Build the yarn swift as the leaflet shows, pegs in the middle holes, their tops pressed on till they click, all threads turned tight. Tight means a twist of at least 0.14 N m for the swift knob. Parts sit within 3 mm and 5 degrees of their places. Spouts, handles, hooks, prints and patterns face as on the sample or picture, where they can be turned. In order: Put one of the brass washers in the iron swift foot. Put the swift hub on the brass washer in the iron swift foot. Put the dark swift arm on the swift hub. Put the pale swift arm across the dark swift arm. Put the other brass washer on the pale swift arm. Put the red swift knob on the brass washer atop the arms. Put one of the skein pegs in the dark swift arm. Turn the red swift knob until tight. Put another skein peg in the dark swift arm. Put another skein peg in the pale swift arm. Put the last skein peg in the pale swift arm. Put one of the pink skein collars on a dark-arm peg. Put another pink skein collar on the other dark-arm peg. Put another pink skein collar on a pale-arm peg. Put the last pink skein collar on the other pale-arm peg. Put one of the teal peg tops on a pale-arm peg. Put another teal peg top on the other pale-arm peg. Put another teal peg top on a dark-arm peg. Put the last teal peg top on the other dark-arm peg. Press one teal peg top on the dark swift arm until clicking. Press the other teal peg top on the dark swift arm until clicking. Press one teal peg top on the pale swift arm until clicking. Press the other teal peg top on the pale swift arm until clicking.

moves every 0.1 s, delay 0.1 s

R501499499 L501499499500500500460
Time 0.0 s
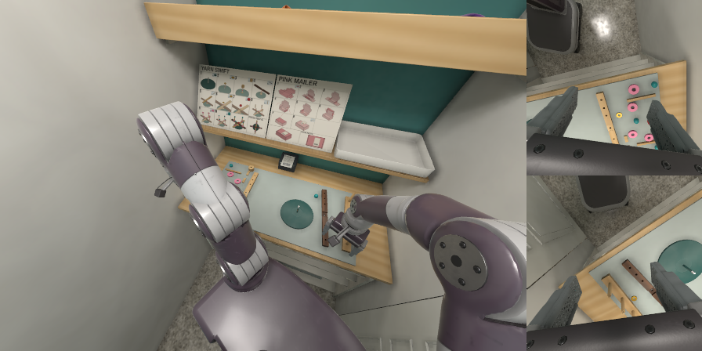C549 R570661303500600499428501570094e563552257 L432657347501600500429501570094e464550311

L506499498500500500460
L514499497500500500460
L526499496
L536499495
L536499495
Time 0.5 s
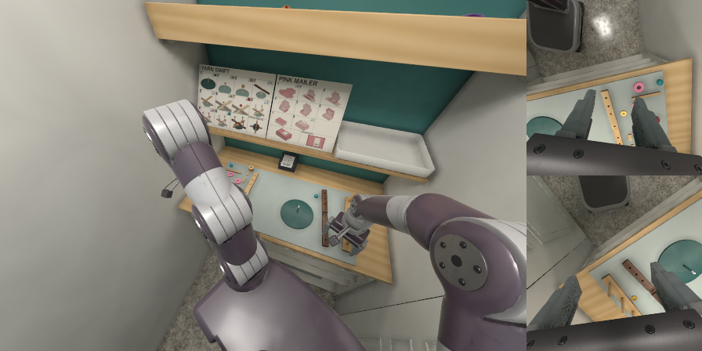C549 R570661303500600499428501570094e564552257 L442657346500600500429500570050e469548309

L528499496
L516499497
R499500499 L506499498
hold
hold
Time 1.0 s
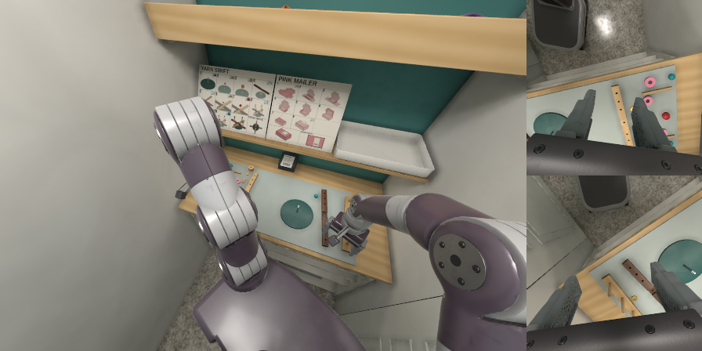C549 R570661303500600499428501570094e563552257 L449657345500600499429501570050e473546308

L501499498
hold
hold
L501498498
R500499499 L501498497
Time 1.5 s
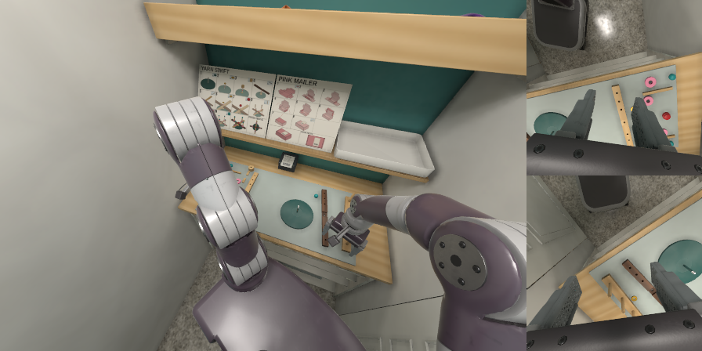C549 R570661303500600499428501570094e563552257 L449657345500600500429501570050e473546307

hold
hold
L501499499
hold
B502504507
B507513520
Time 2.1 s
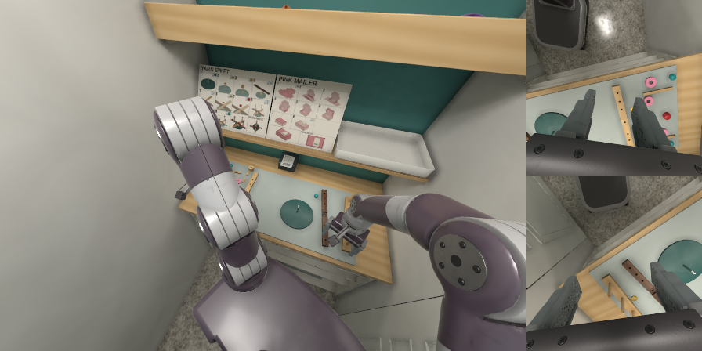C549 R570661303500600499428501570094e563552257 L449657344501600500429501570050e473546307

B512524537
B516533551
B519541562
B521545569
B521546571
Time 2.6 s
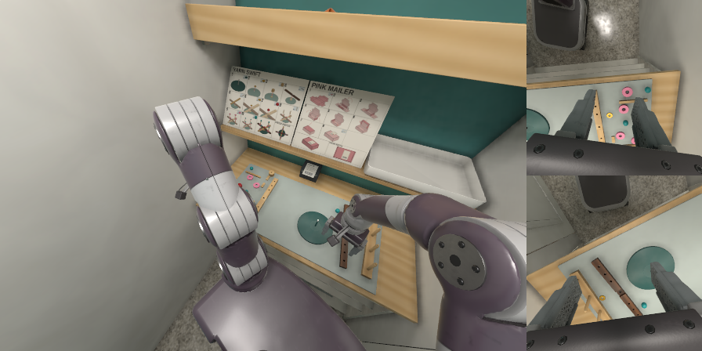C549 R569661303500600499428501570094e563552257 L449657344500600499429501570050e473546307

B520544567
B518539559
B514530547
B510520533
B505510516
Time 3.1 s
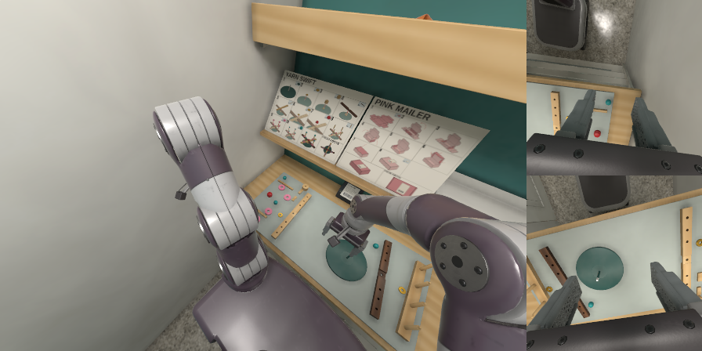C549 R570661302500600499428501570094e565552253 L450657343501600499429501570050e476546304

hold
hold
hold
hold
hold
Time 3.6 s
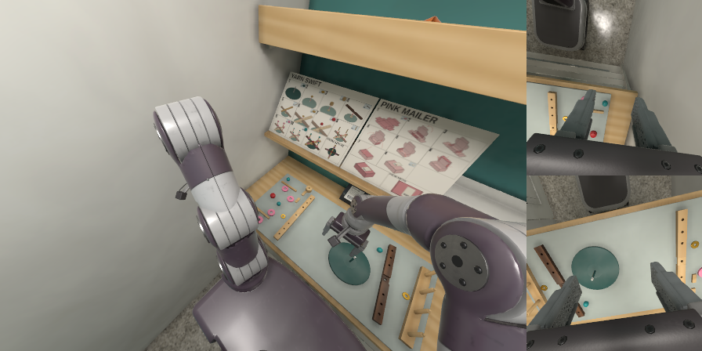C549 R570661304500600500428500570094e563552258 L449656345500600500429500570050e473546308

R499501501 L499501501
R501505499e500506500 L501505498e500505499
R502512497e500513499 L502511497e501513499
R501519497e500520500 L502518498e500520500
R501525498e500523503 L500524499e498524503
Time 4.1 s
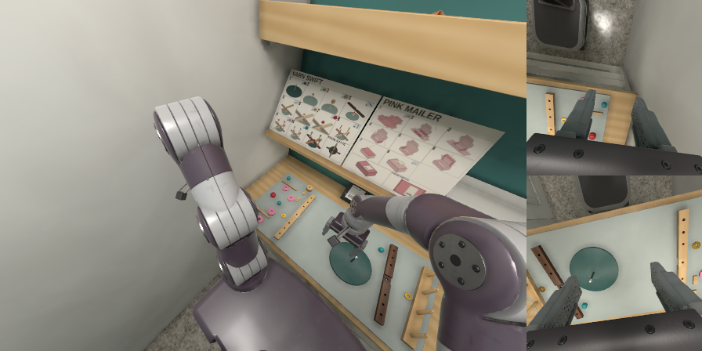C549 R570661303500600499428501570094e563552257 L450657344501600500429501570050e473546307

R500527499e500524504 L500526500e497524504
R500523500e500523501 L500523500e499522502
R500519500e500521499 L501520498e500521499
R501520498e500521499 L501519497e500521499
R501521497e500521500 L500520498e500522500
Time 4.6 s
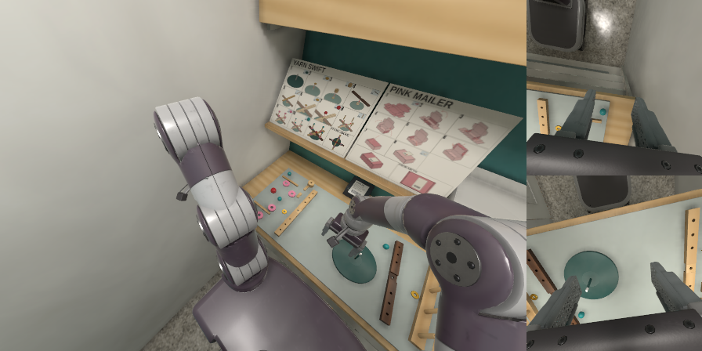C549 R570662303500600499428501570094e563552258 L450658344501600499429501570050e473546308

R500521498e500522500 L500520499e500522501
R500520499e500522500 L500520500e500522500
R500517500e500520498 L500518499e501521498
R501512499e499516497 L500512499e502516496
hold
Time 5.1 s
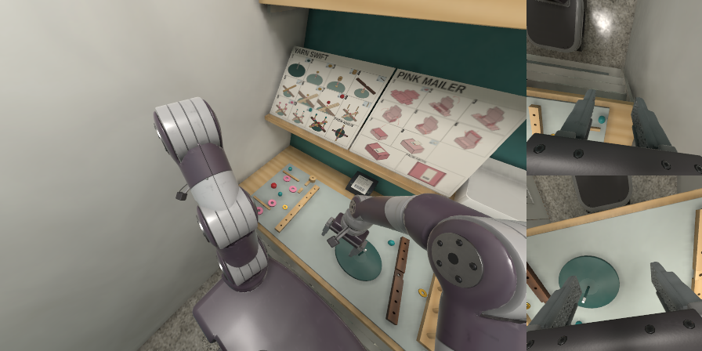C549 R570661303500600499428501570094e563552257 L449657344501600499429501570050e473546307

L501499498
R500499499
hold
hold
R508503498 L509504502
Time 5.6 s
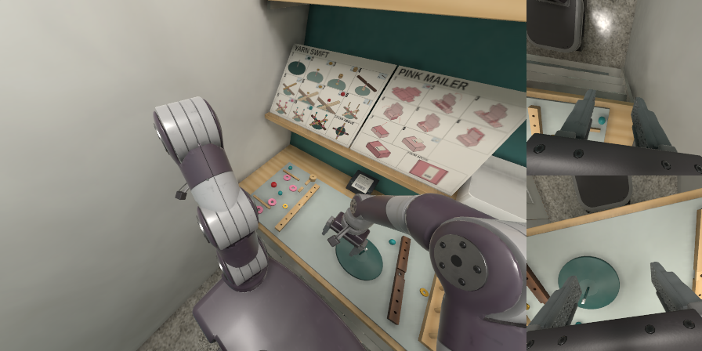C549 R570661303500600499428501570094e563552257 L450657344501600500429501570050e473546307

R518508497500499500500 L520508504
R530513497500498500500 L534514508
R540517496500498500500 L545519511
R546520496500497500500 L551522513
R548521496 L552523513
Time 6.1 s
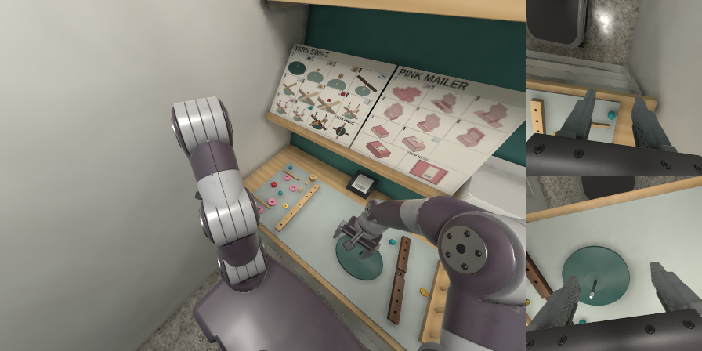C549 R583667302500600499427500568094e570555260 L465664349500600499429501570050e477548312

R549521495501497499500 L552523513501499499500
R549521494501497499500 L553523513
R549520494500497499500 L553522513
R549521495500497499460 L553523512501500499491
R550521495501497499460 L553523512
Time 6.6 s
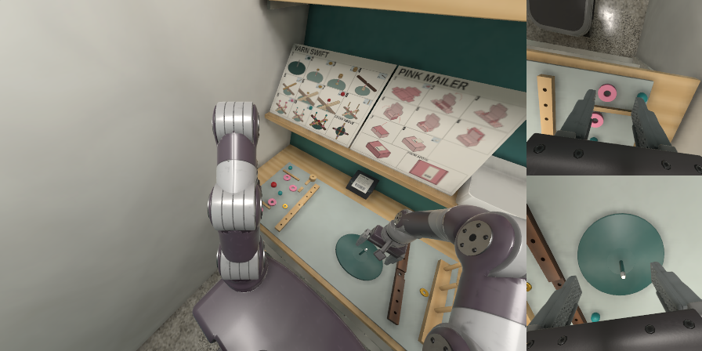C549 R608678300499600499423500564094e585564263 L492676356499600499428500570049e490555325

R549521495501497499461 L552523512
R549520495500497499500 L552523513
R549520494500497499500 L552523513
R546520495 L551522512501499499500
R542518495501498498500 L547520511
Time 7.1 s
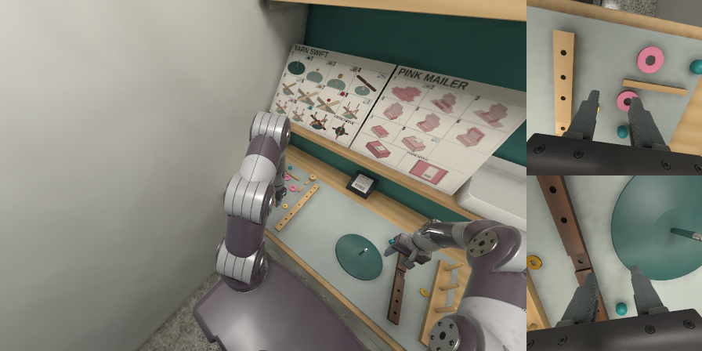C549 R636690297499600500420499560044e604581264 L521690363499600500428499569041e511570335

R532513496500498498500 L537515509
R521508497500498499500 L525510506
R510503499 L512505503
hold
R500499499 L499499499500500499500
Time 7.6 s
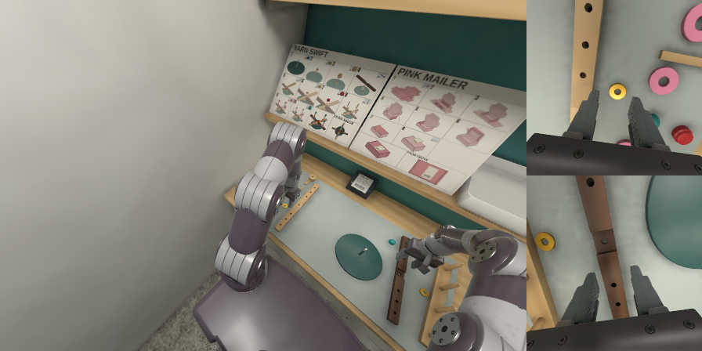C549 R645695296500600500418500558044e610587263 L532695366499600500428499569041e518576337

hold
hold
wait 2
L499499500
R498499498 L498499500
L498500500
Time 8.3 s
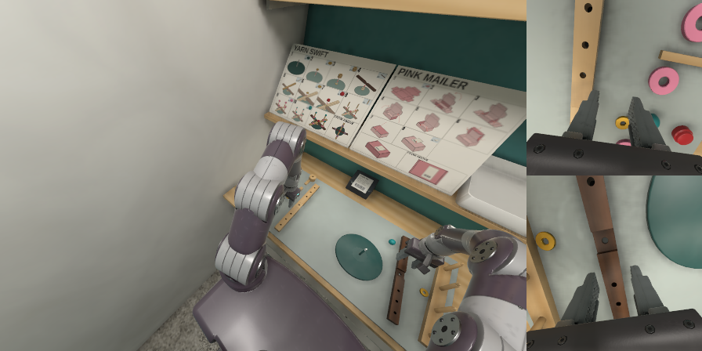C549 R646695296500600500418500558044e610587263 L532695367500600500428500569041e518576338

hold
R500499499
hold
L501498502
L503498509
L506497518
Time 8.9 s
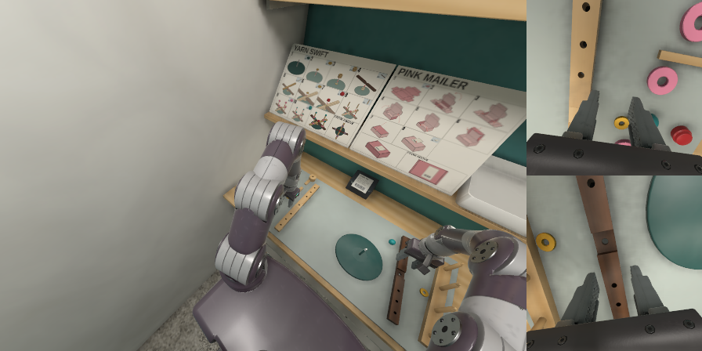C549 R646695296500600500418500558044e610587263 L532695368500600500428500569041e518577338

L510496527
L510496529
L508497523
L505498514
L502498505
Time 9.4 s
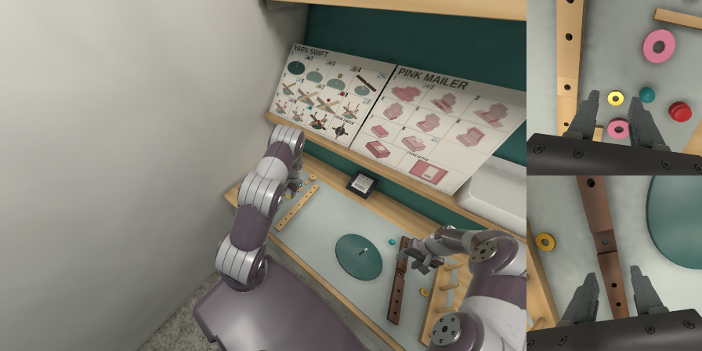C549 R645695296500600500418500558044e610587263 L536694379500600500428500569041e519581341

L500498501
hold
hold
L500507500
L501515501
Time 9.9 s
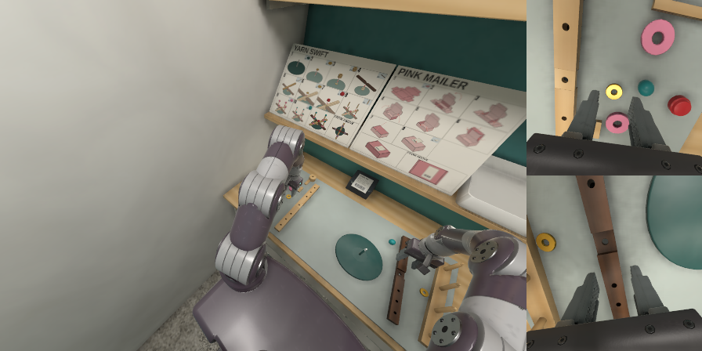C549 R646695296500600500418500558044e610587263 L537694381500600500428500569041e519581342

L500520500
L500519500
L500516499
L500512499
L499506499
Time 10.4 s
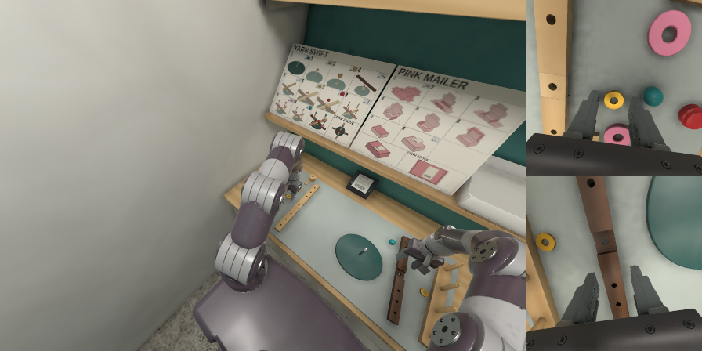C549 R645695296500600500418500558044e610587263 L537703382500600500428500569041e520589345

hold
hold
L499500499501499500460
hold
L499500499
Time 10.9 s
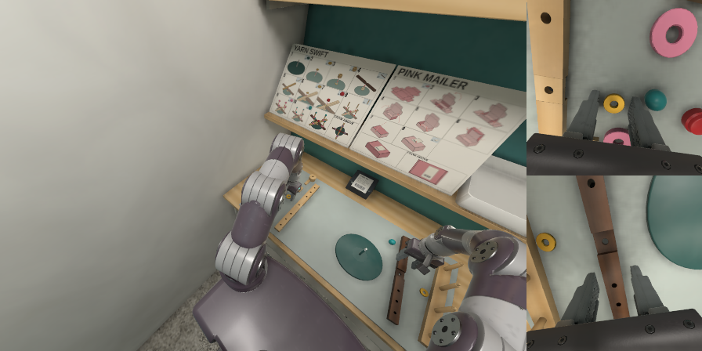C549 R645695296500600500418500558044e610587263 L537704382500600500427500568027e520590346

hold
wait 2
L500492499
L501485498500501500500
L507480491500503500500
L515480482500504500500
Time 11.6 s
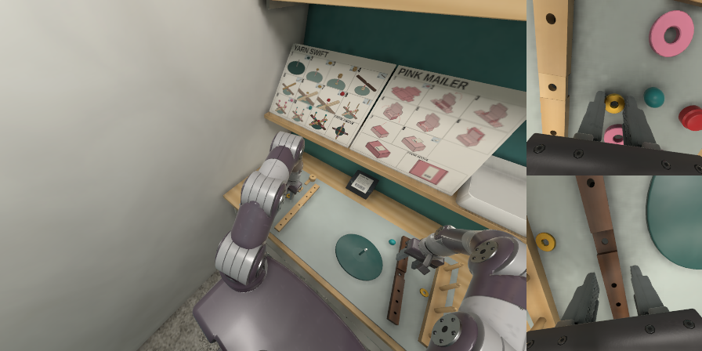C549 R646695296500600500418500558044e610587263 L538701381500600501428500569026e521586343

L525481471500506500500
L533483464499508500500
R500499499 L536484460499508500500
L537486458499508500500
L537487458499508500500
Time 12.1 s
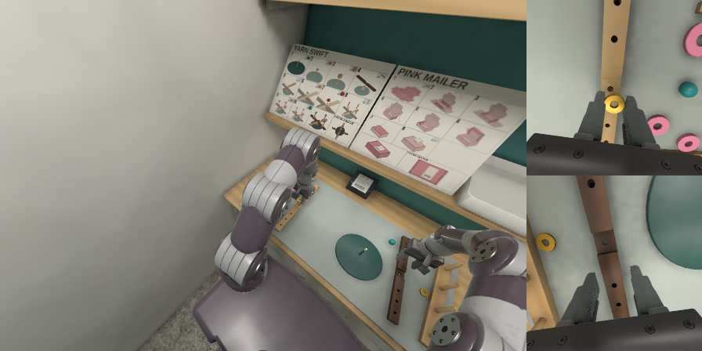C549 R645695296500600500418500558044e610587263 L551693367500600501435499576026e528578334

L538488458499508500500
L538488459499508499500
L538488458499509499500
L538489458499509499500
L538489459500508500500
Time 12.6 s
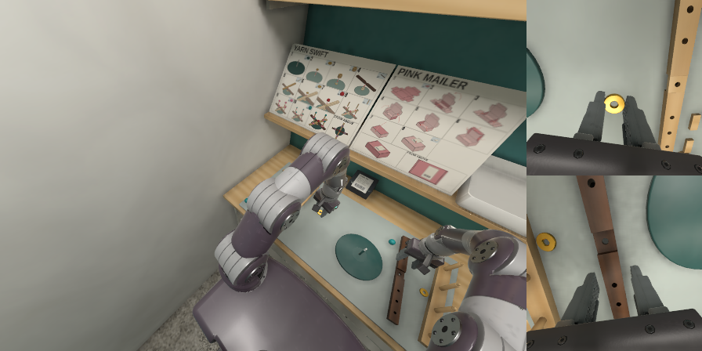C549 R645695296500600500418500558044e610587263 L570687346499600500448499585026e539573319

L538489459500508500500
L539489459499508499500
L539489459499508499500
L538490460499508500500
L537490461499508500500
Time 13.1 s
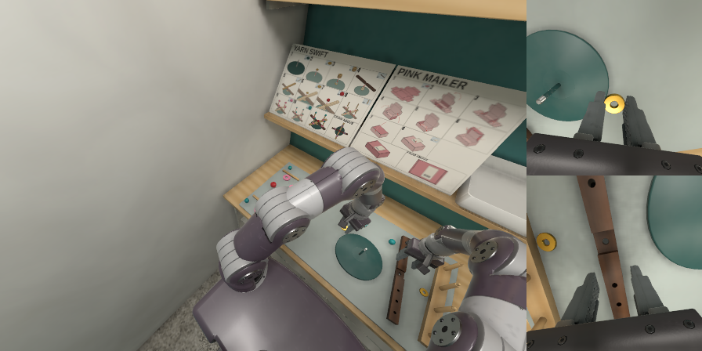C549 R645695296500600500418500558044e609587264 L591681325499600501461499592026e548573305

L533491464499507499500
L525493472499506499500
L517495481
L508497491
hold
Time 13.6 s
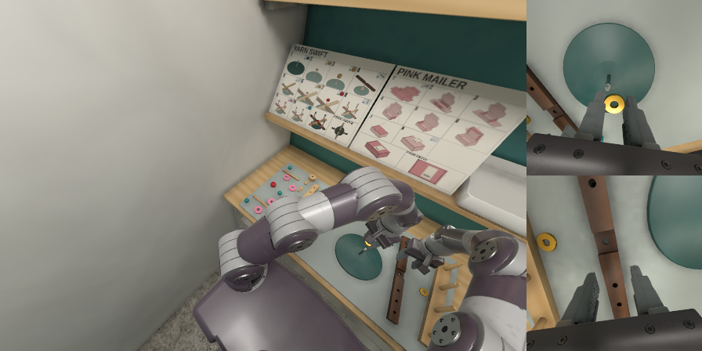C549 R645695296500600500418500558044e609587264 L607677308499600500471500596026e554577296

hold
L498499500
hold
hold
L498499500
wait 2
L498499500
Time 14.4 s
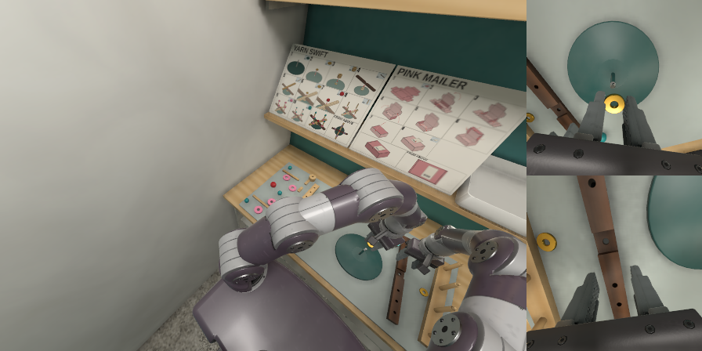C549 R645695296500600500418500558044e609587264 L607677308499600499471500596026e554576295

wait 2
L496504498
L494510496
L493512495
L493510495
L495508497
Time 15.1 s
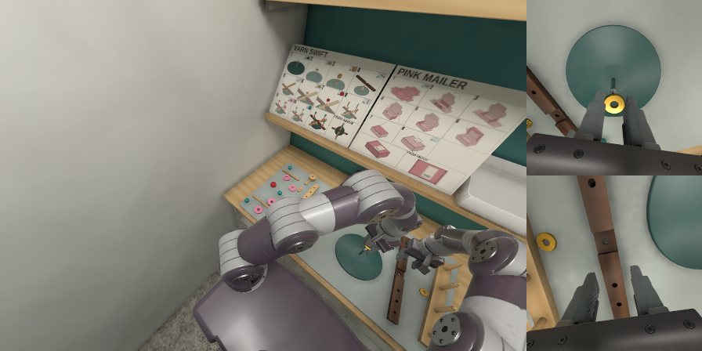C549 R645695296500600500418500558044e609587264 L605681307499600500471500596026e555577295

L497507499
L499507500
L499508500
L499509500
L499507500
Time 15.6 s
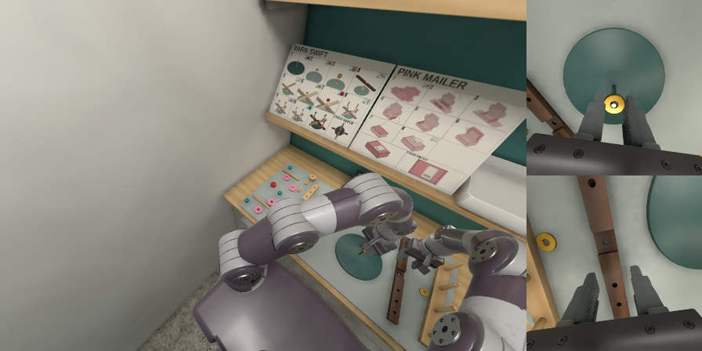C549 R645695296500600500418500558044e609587264 L604686306499600499471500596026e556580295

L499504500
hold
hold
hold
L498507500
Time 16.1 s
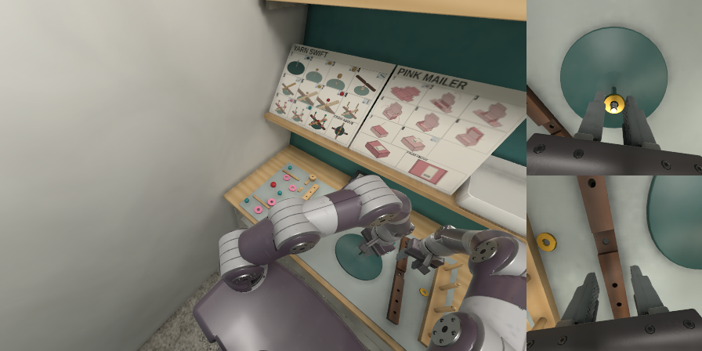C549 R645695296500600500418500558044e609587264 L604688306499600500471500596026e557581295

L498516500
L499523500
L499524500
L499519500
L498513499500501499500
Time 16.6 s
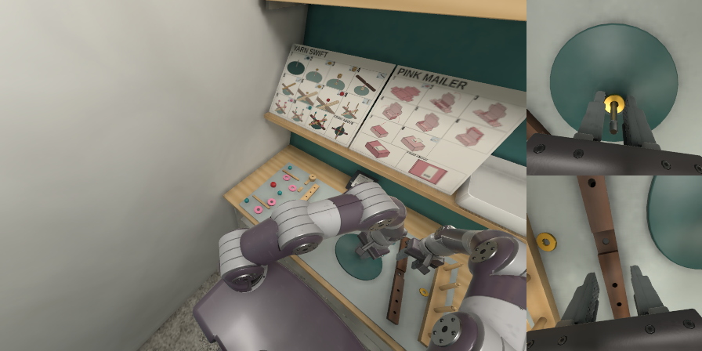C549 R645695296500600500418500558044e609587264 L604698306499600499471500596026e559588296

L498506499
hold
hold
hold
L499500500500500500515
hold
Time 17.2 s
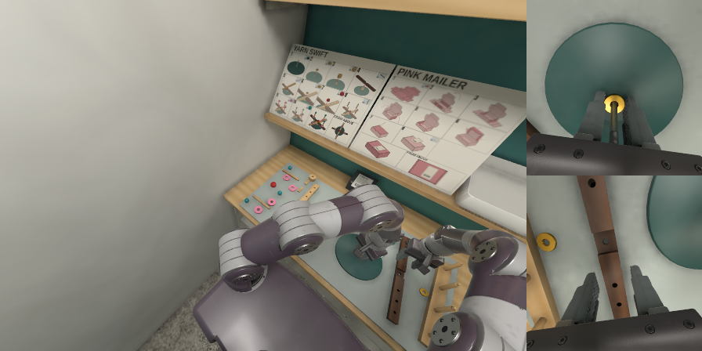C549 R645695296500600500418500558044e609587264 L604700306500600500472500596031e560590296

hold
hold
L499495500
L499487500
L499477500
L498471499
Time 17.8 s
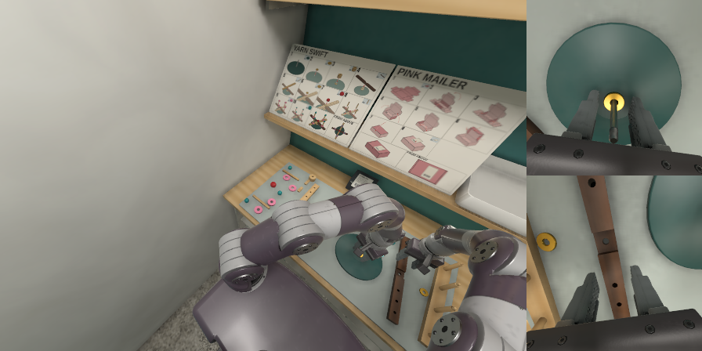C549 R645695296500600500418500558044e609587264 L604697306500600500472500596041e558586296

L499469500
L499471500
L497477507
L493484517
L488490531501497499500
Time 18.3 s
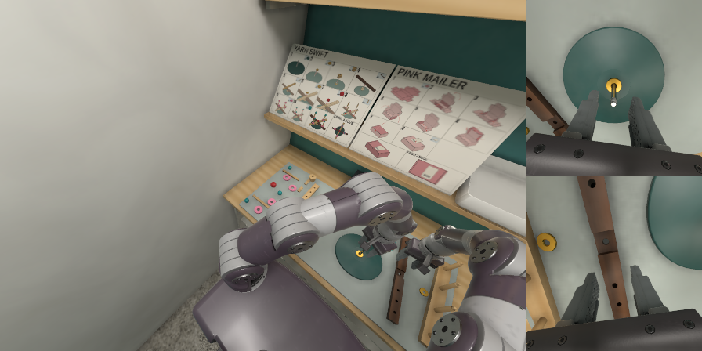C549 R645695296500600500418500558044e609587264 L604683308500600500472500596041e554578297

L484494544502493496500
L482499552502490494500
L481501555503489493500
L481503555504488493500
L481504555504488493500
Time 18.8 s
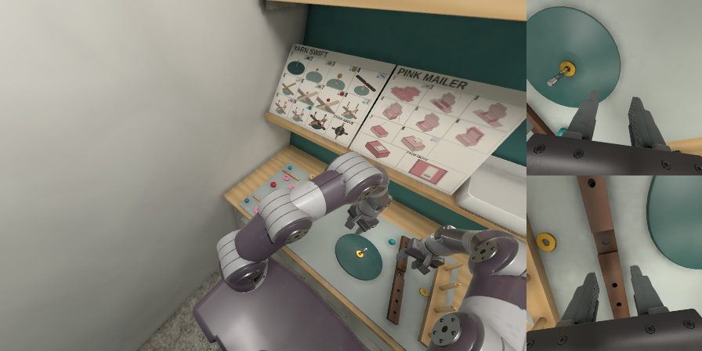C549 R645695296500600500418500558044e610587263 L597682329507600503460501592041e548575307

L481505556504488493500
L481506556505488493500
L481508556505488494512
L481509555505488494500
L481510555506488494500
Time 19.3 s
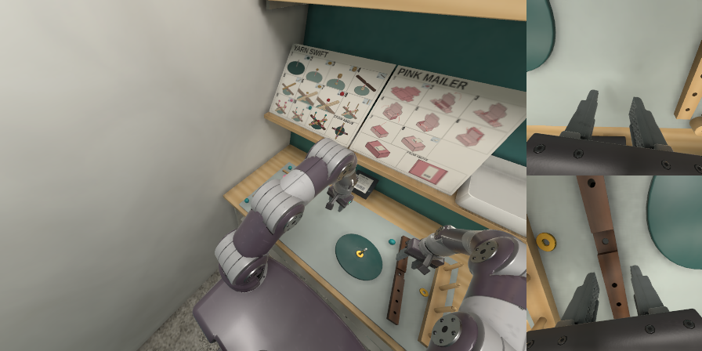C549 R645695296500600500418500558044e610587263 L587685362519597513440501580053e539579325

L481511555506488495500
L481512555506488495500
L481512555506488495500
L481511554507488495500
L481510552507489495500
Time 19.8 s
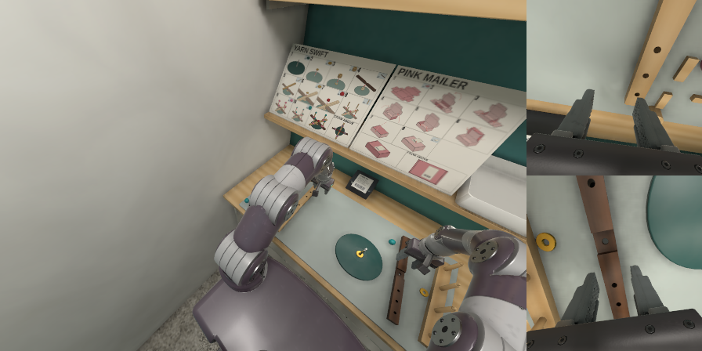C549 R645695296500600500418500558044e610587263 L577692391523594526424500565053e533590338

L484507543506491496500
L488505530504493498500
L493502518503496499500
L497501507502498499500
L499499501
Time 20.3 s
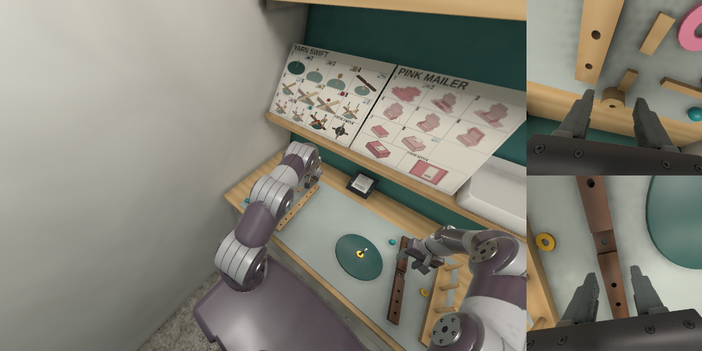C549 R645695296500600500418500558044e610587263 L571695407524591535417500556053e530596343

hold
hold
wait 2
L501499499
hold
hold
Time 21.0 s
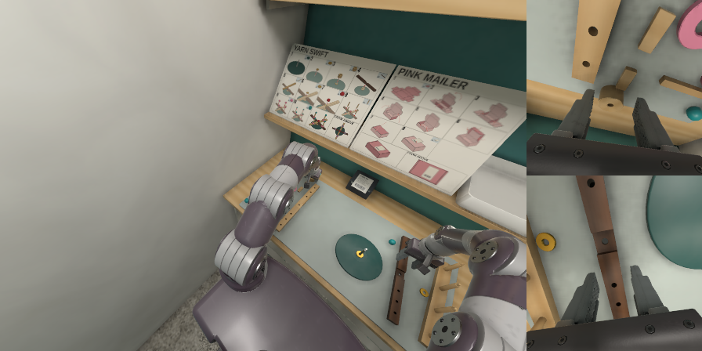C549 R645695296500600500418500558044e610587263 L571695408524590536416500555053e530597343

hold
L502503502
L505508507
L507511510
L508511510
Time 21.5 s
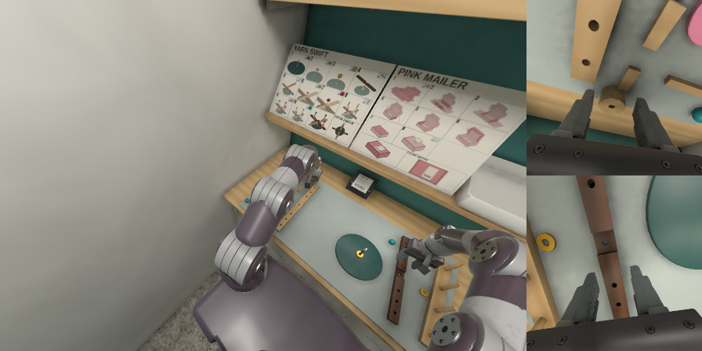C549 R645695296500600500418500558044e610587263 L573698411524590536416500555053e531602344

L506509508
L504506506
hold
L500500500
hold
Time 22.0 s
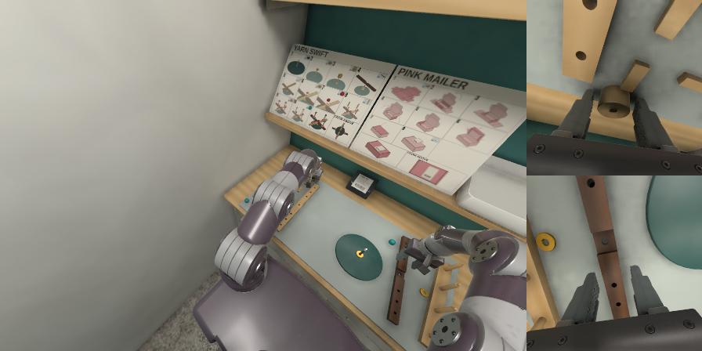C549 R645695296500600500418500558044e610587263 L575702414524590536416500555053e532608345

L500499499500501500460
L500498499500501500460
L499499499500500500460
L499499499500500500490
L499499499500500500490
L499499499500500500490
hold
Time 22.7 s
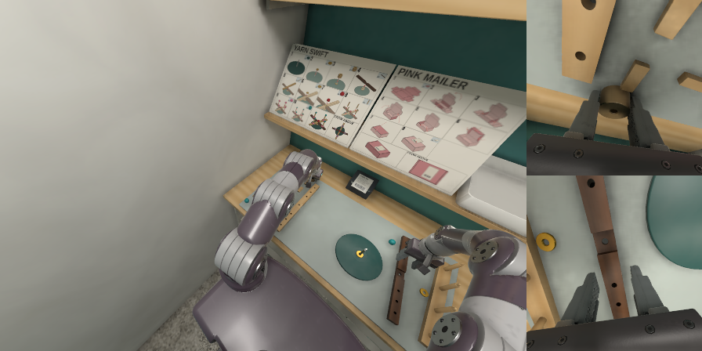C549 R645695296500600500418500558044e610587263 L575702414524590536417500556039e531609346

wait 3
L496492493
L494484485
L496475472499499501500
L501469461
L508466455499499501500
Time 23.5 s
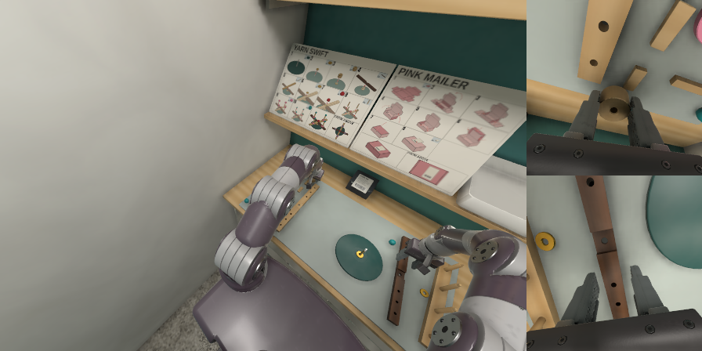C549 R645695295500600500418500558044e609587263 L574695406524590536416500555039e531599342

L513470450498499501500
Re501503501 L516474448497498502500e512466472
L518478446497498502500
L519482445
L518486443498499501500
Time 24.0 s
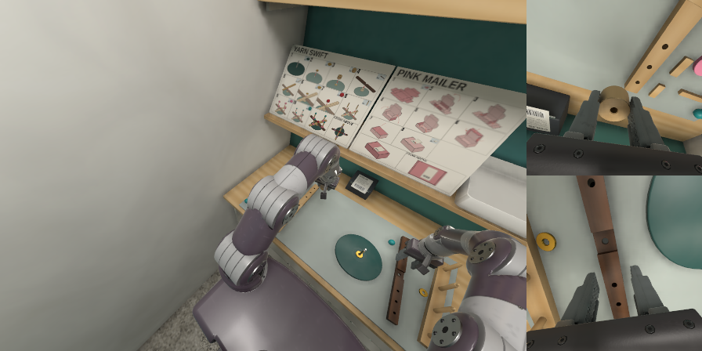C549 R645696296500600500418500558044e609588263 L583681378521592535415499552039e536578325

L518488442
L518491442499499500500
L519493443500498499500
L519495442
L518497442500499499500
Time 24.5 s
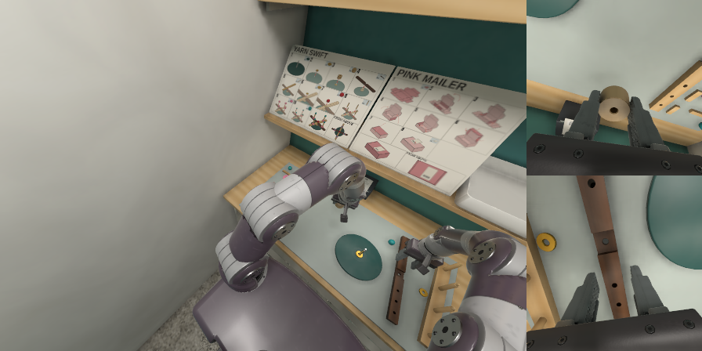C549 R645696296500600500418500558044e610588263 L591677351520592535414499550039e539573310

L518498442501499499500
L518499443502499499500
L517500443502499498500
L515501444501499498500
L514500447500499499500
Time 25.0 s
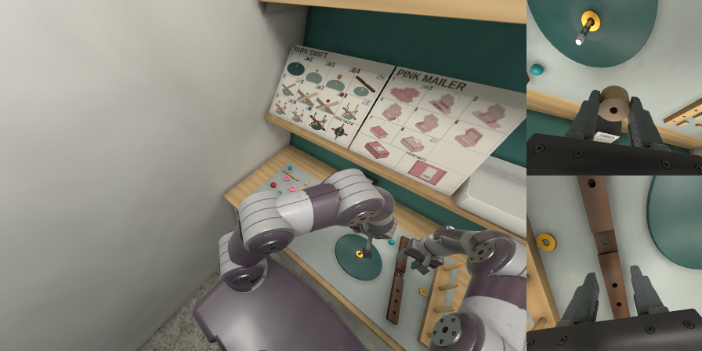C549 R645696296500600500418500558044e609588264 L601677322520590538413499549039e543573292

L511499459
L507499472
L503499486
L500499495500499499500
hold
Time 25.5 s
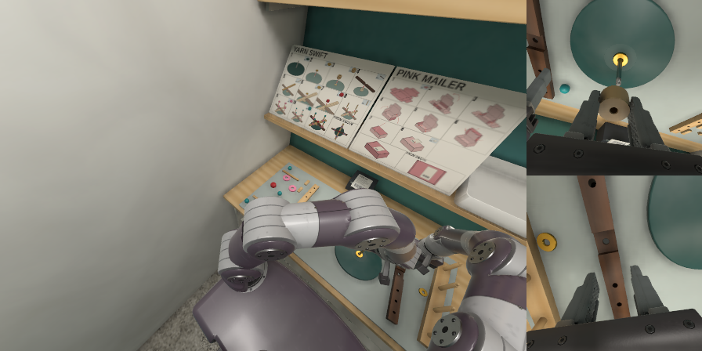C549 R645696296500600500418500558044e609588264 L605677307520590538412500548039e545575282

L498499500500500500500
hold
hold
L499499500
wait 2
L498499501
hold
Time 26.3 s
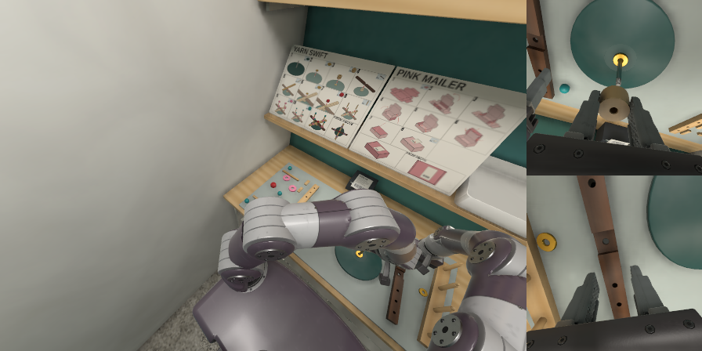C549 R645696296500600500418500558044e609588264 L605677306520590538412500547039e545575282

hold
hold
L498501500496500502500
L498503500493500504500
L497505500490500506500
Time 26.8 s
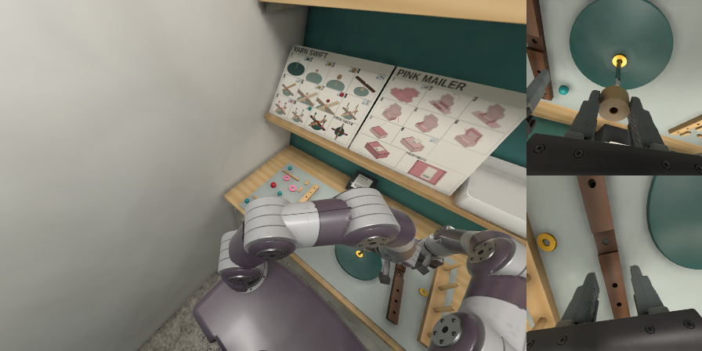C549 R645696296500600500418500558044e610588264 L605677307518592535412499547039e546575283

L497506499489500506500
L497505500489500505500
L497504500491500504500
L498504499495500503500
L499505499498500501500
